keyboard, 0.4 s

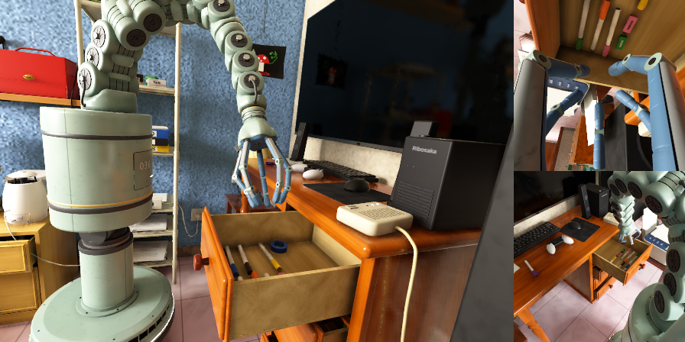R 38 176 528, 21 86 -46, 90 -36 -26, 48, tips 0 -30 191, 29 -9 192, 18 24 191, -18 24 192, -28 -9 191. Camera 383, 2 20 98, 100 -8 0

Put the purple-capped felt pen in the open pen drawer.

> d7 r27 w66 k3 q16 j2
